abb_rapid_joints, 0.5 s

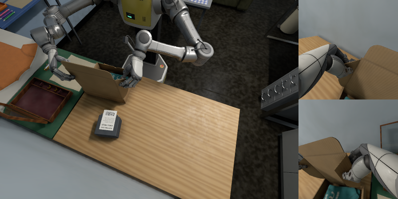R joints 58 55 -39 104 80 -47 68, 725 -110 223, -8 81 -57, 100 10 0, 28, tips 15 28 134, 25 72 135, 6 73 135, -11 70 132. L joints 60 57 -51 126 28 -84 136, 697 154 229, 53 -55 -64, -72 -69 0, 0, tips 17 -43 134, 24 -57 136, 7 -57 135, -11 -58 131. Torso joints 580. Base. Camera 996 400 812, -40 -13 -90, -34 94 1
T_ROB_R: MoveAbsJ [57.6,55.2,-38.5,104.3,79.8,-46.6,68.1], vmax, fine, tool0;
T_ROB_R: g_MoveTo 28.2;
T_ROB_R: Set_thumb [14.8,27.9,134.4];
T_ROB_R: Set_index [25.0,71.8,135.3];
T_ROB_R: Set_middle [6.3,72.7,135.1];
T_ROB_R: Set_ring [-11.3,69.9,131.8];
T_ROB_L: MoveAbsJ [60.0,57.0,-50.7,126.4,28.3,-84.0,136.2], vmax, fine, tool0;
T_ROB_L: g_MoveTo 0.0;
T_ROB_L: Set_thumb [17.3,-43.1,134.3];
T_ROB_L: Set_index [24.4,-56.9,135.6];
T_ROB_L: Set_middle [7.5,-57.0,135.4];
T_ROB_L: Set_ring [-10.6,-58.0,130.7];
Set_torso [580.2];
Set_base [0.0,0.0,0.0];

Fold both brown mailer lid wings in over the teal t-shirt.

T_ROB_R: MoveAbsJ [57.0,55.1,-39.0,106.9,74.9,-46.5,73.7], vmax, fine, tool0;
T_ROB_R: g_MoveTo 27.4;
T_ROB_R: Set_thumb [15.2,28.6,134.4];
T_ROB_R: Set_index [25.0,71.4,135.4];
T_ROB_R: Set_middle [6.3,72.0,135.0];
T_ROB_R: Set_ring [-10.7,69.5,131.3];
T_ROB_L: MoveAbsJ [59.1,58.4,-49.8,125.9,29.4,-81.2,134.3], vmax, fine, tool0;
T_ROB_L: Set_thumb [18.3,-64.1,125.1];
T_ROB_L: Set_index [22.5,-44.8,130.5];
T_ROB_L: Set_middle [6.5,-49.3,131.6];
T_ROB_L: Set_ring [-10.6,-57.6,130.6];
Set_base [0.1,0.2,0.0];
